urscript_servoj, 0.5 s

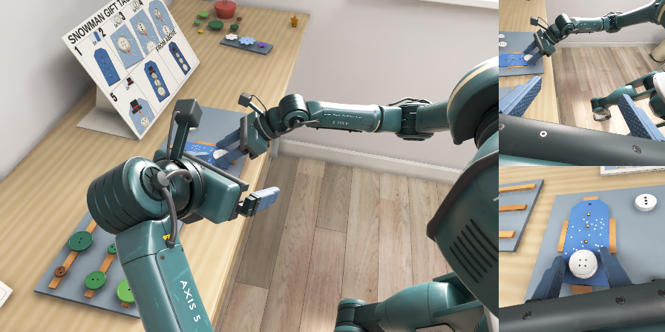R joints 15 45 -18 103 -140 49 10, 566 -307 28, 77 20 -61, 25 -97 0, 51. L joints 72 27 -45 89 -64 89 -47, 445 21 296, -29 -78 -56, -94 35 -1, 110. Torso joints 330. Base. Camera 340 415 707, 15 -71 -69, -97 -23 3
servoj([0.2547, 0.7887, -0.3068, 1.7936, -2.4382, 0.8511, 0.1715]) # right
rq_move(138) # right
servoj([1.2530, 0.4787, -0.7904, 1.5458, -1.1092, 1.5575, -0.8270]) # left
rq_move(0) # left
set_torso([0.330])
set_base([0.000, 0.000, 0.0000])

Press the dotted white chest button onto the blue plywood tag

servoj([0.3684, 0.7996, -0.3127, 1.7094, -2.3579, 0.8908, 0.1165]) # right
rq_move(156) # right
set_base([0.000, 0.000, 0.0001])
